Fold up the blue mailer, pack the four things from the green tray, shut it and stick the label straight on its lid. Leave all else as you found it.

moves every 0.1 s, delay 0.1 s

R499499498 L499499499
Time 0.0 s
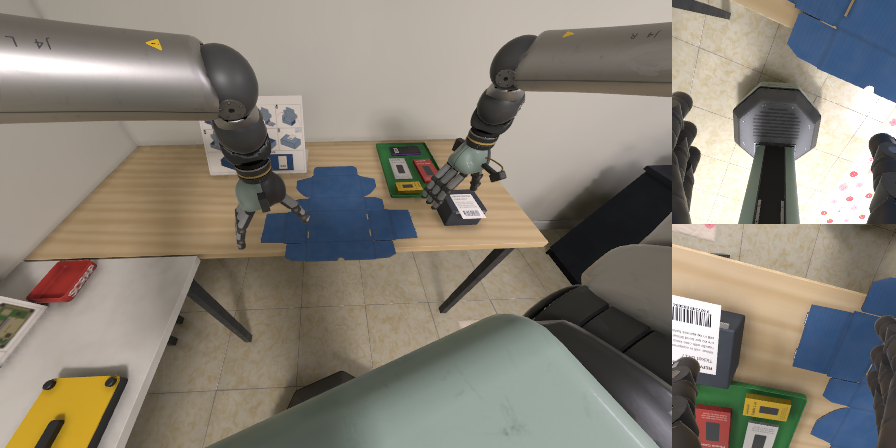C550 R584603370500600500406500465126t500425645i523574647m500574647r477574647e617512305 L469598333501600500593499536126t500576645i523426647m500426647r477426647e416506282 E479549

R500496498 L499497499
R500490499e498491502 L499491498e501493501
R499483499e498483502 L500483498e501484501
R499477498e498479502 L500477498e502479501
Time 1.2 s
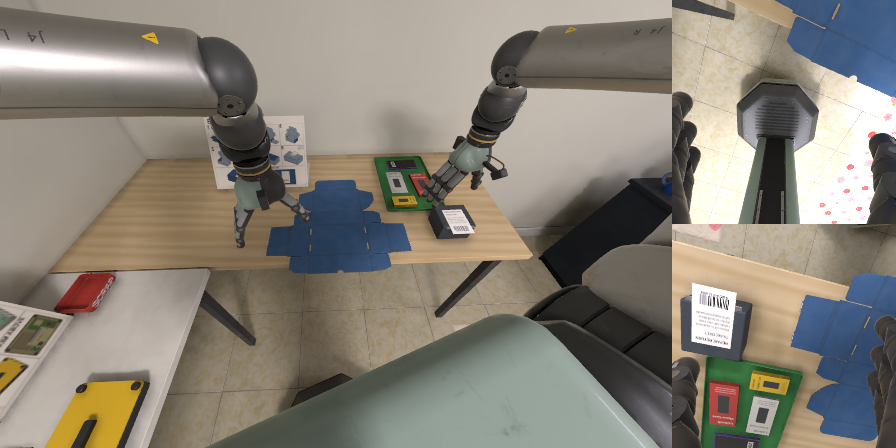C550 R584602369500600500406500465126t500425645i523574647m500574647r477574647e617512305 L469597333501600500593499536126t500576645i523426647m500426647r477426647e416507281 E479549

hold
hold
hold
hold
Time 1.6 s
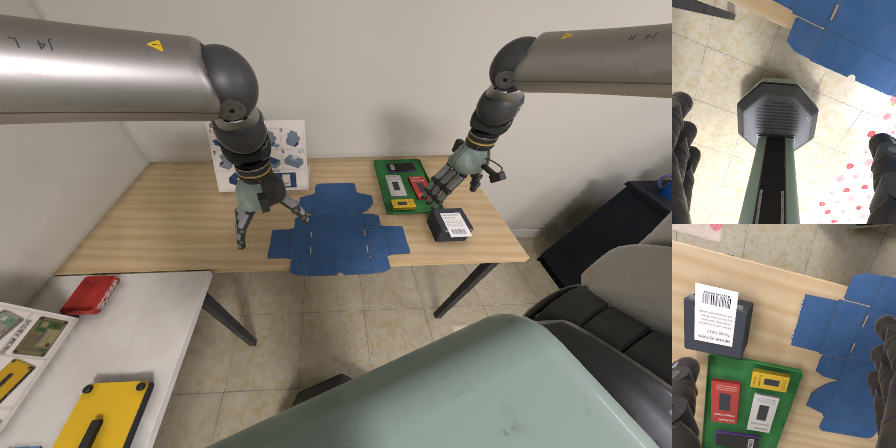C550 R584603369500600500406500465126t500425645i523574647m500574647r477574647e617512305 L469598333501600500593499536126t500576645i523426647m500426647r477426647e416506282 E479549

hold
Rt500502500i500498500m500498500r500498500 L489507498497485495500t500497500i500503500m500503500r500503500
Rt500506500i500494500m500494500r500494500 L478516500494470490500t500494500i500506500m500506500r500506500
Rt500509500i500491500m500491500r500491500 L472520501493465487500t500491500i500509500m500509500r500509500
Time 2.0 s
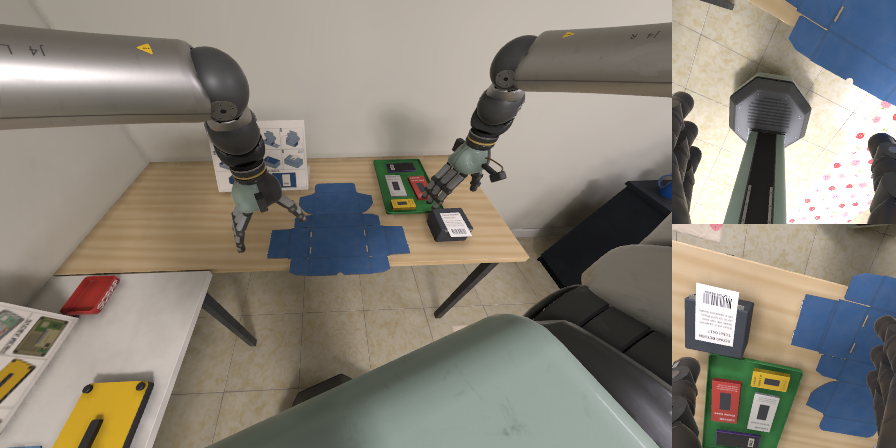C550 R584603370500600500406500465126t500426645i523572647m500572647r477572647e616512305 L465600333506600497586496550126t500574645i523428647m500428647r477428647e412508282 E479549

Rt500511500i500490500m500490500r500490500 L472519501493465487500t500489500i500510500m500510500r500510500
R499498498t500510499i500490499m500490499r500490499 L474519500493465488500t500490500i500511500m500511500r500511500
Rt500508500i500489500m500489500r500489500 L475519500493465488500t500492500i500511500m500511500r500511500
Rt500506500i500489500m500489500r500489500 L476518500492466489500t500494500i500511500m500511500r500511500
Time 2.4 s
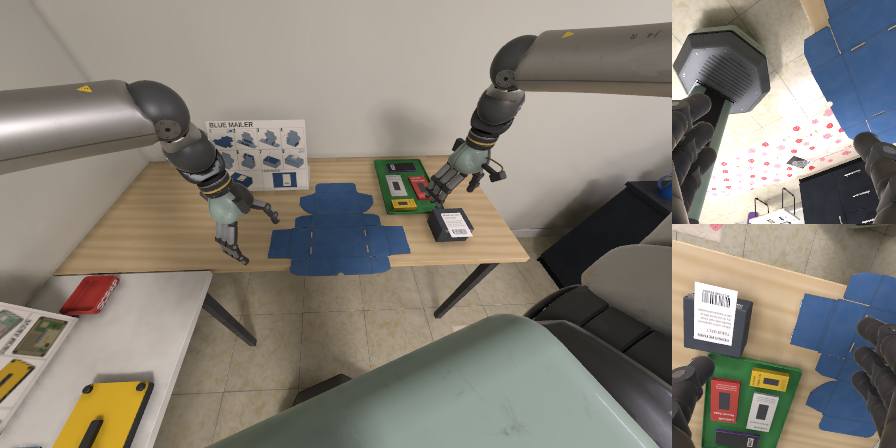C550 R584603369500600500406500465104t500438645i523559647m500559647r477559647e618512305 L455609334527596495547491588104t500562645i523441647m500441647r477441647e395523277 E479549

Rt500506500i500489500m500489500r500489500 L475518500490466490500t500494500i500511500m500511500r500511500
Rt500506500i500489500m500489500r500489500 L475519500488466490500t500494500i500511500m500511500r500511500
Rt500507499i500489500m500489500r500489500 L476519500487466490500t500493500i500511500m500511500r500511500
Rt500508499i500488500m500488500r500488500 L476518500486467491500t500492499i500511500m500511500r500511500e485524486
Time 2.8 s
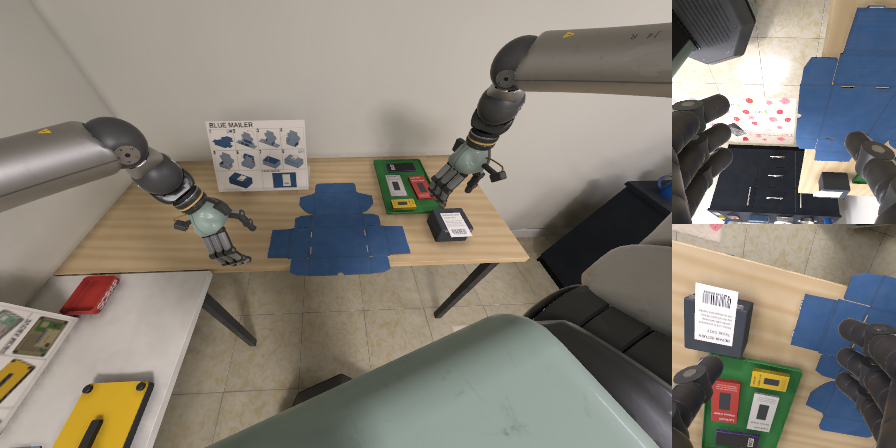C550 R584603370500600500406500465087t500443646i523548647m500548647r477548647e618512305 L446616335542591498503501600087t500557646i523452647m500452647r477452647e382537270 E479549

Rt500509500i500488500m500488500r500488500 L476517500486467491500t500490499i500512500m500512500r500512500e485521484
Rt500510500i500488500m500488500r500488500 L477518500486467491500t500490500i500512500m500512500r500512500
Rt500510500i500488500m500488500r500488500 L476519500486466491500t500490500i500512500m500512500r500512500
Rt500510500i500488500m500488500r500488500 L476518500485467492500t500490500i500512500m500512500r500512500
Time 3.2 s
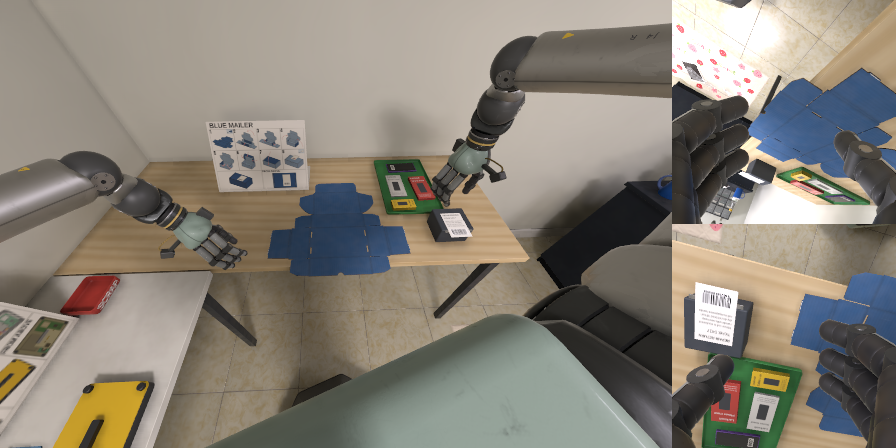C550 R584603370500600500406500465062t500453645i523533647m500533647r477533647e618512305 L435626336556583504451529582062t500547645i523467647m500467647r477467647e374547262 E479549

Rt500510500i500488500m500488500r500488500 L477517500483468492500t500490500i500512500m500512500r500512500
Rt500511500i500494500m500494500r500494500 L478517500483468492500t500489500i500506500m500506500r500506500
Rt500512500i500495500m500495500r500495500 L477518500483468492500t500489500i500505500m500505500r500505500
Rt500512500 L477517500483468492500t500488500
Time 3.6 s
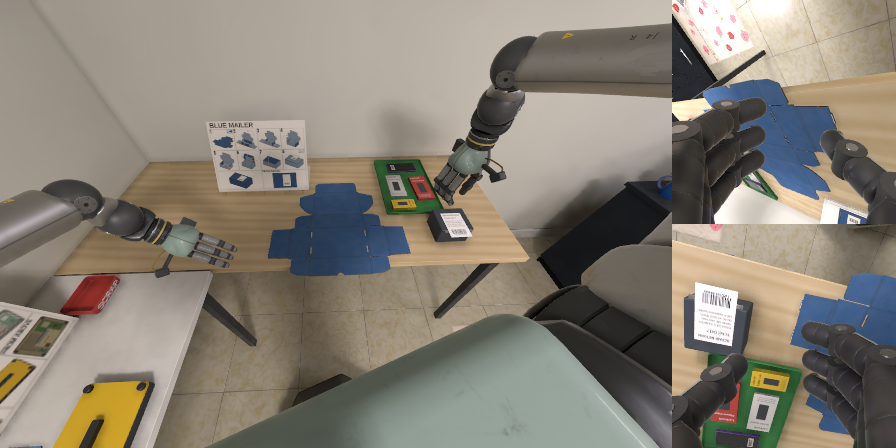C550 R584603370500600500406500465039t500465645i523521647m500521647r477521647e618512305 L425634337561578513425553539040t500536645i523478647m500478647r477478647e370557255 E479549

Rt500513500 L477517500482468491500t500487500
Rt500504499i500497499m500497499r500497499 L477518500482468491500t500496499i500503499m500503499r500503499
Rt500511496i500493498m500493498r500493498 L479517500483470492500t500489496i500507498m500507498r500507498
Rt500503500i500500499m500500499r500500499 L487510499490481496500t500497500i500501500m500501500r500501500
